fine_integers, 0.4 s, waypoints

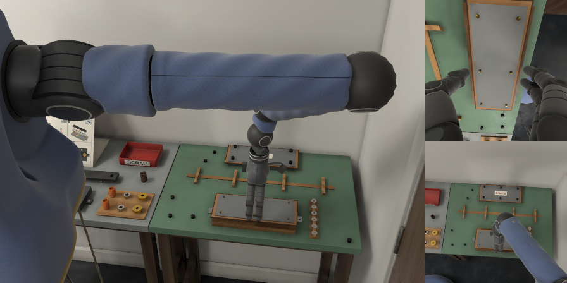R 409 -626 889, 1 2 -100, -99 14 -1, 109, tips 0 -67 177, 15 65 178, -15 65 179. Base. Camera -705 -554 1909, 82 5 -57, 4 -100 -3
40930,-62581,88892,-20467,23537,64,10948,0,-6669,17661,1517,6537,17820,-1517,6521,17858,0,0,0

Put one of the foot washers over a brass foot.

40007,-64617,88892,-18219,25419,197,7897,0,-5353,17663,1517,4524,17567,-1517,4723,17754,1,31,0
